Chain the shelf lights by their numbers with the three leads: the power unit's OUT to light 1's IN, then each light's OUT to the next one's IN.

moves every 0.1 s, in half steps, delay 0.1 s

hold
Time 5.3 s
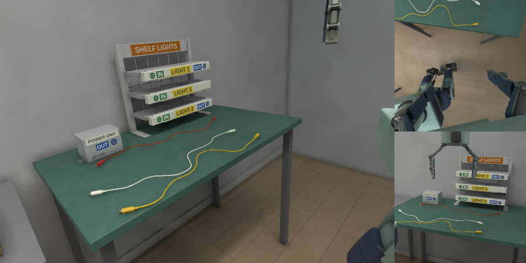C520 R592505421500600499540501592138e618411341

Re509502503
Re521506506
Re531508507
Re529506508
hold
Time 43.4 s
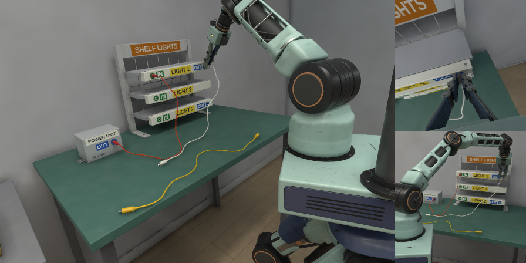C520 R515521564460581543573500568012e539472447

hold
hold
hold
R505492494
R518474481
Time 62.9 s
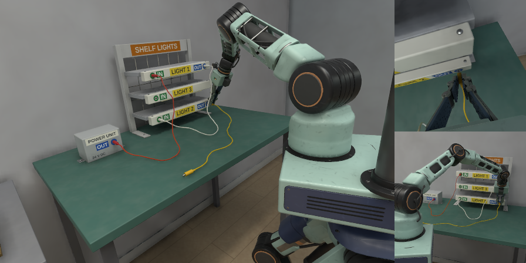C520 R516571563464586536571500570012e536486454

R488498510
hold
hold
R489498509504500504500
R485498510
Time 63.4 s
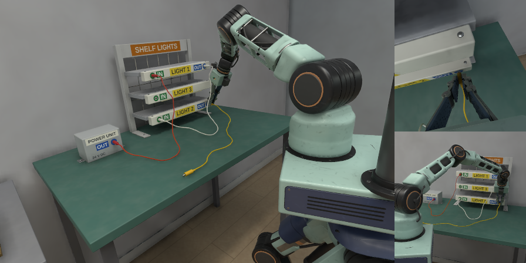C520 R515571564464586536571501570012e536487455

R483498512
R486498509
R496498502
R501498499500500500500
R503498497
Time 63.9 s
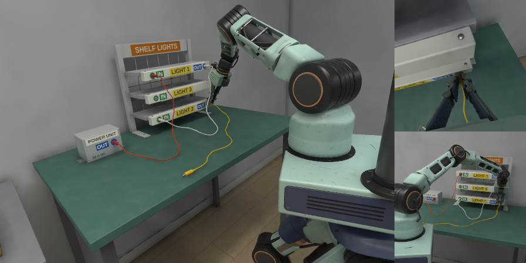C520 R515571564464586537571500570012e536487455

hold
hold
hold
R503500497500500500518
hold
hold
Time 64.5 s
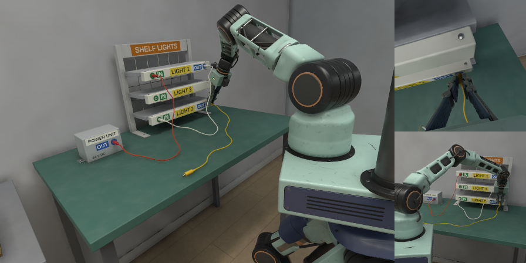C520 R515571564464586537571500570020e536486455

hold
R500500500
hold
R507490496
R519474488
R542464476500496500500
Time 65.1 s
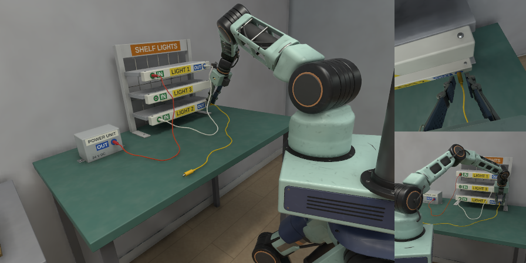C520 R515570564464586536571500570030e536486454

R567466469500490500500e524458486
R568478451500484500500
R547492423500476500500
R518502399500472500500
R496504390500470500500
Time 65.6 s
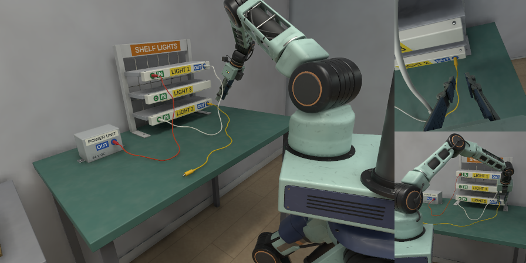C520 R529563552459585533563500578030e541472449

R479504388499470501500
R471506388497470500500e498456452
R469506389497470500500e497460453
R466504389497468500500e501462455
R466504389499468501500e505464453
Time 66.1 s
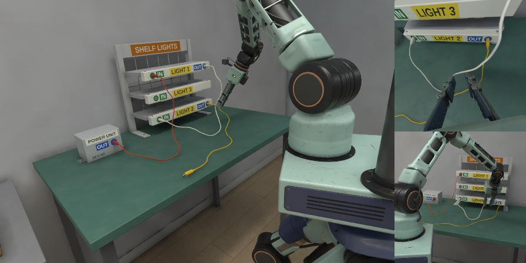C520 R525564522451585522540500592030e543458435

R462506391499470501500
R462504394500470500500
R462504391497470500500
R462504391497470500500
R462506394499470501500
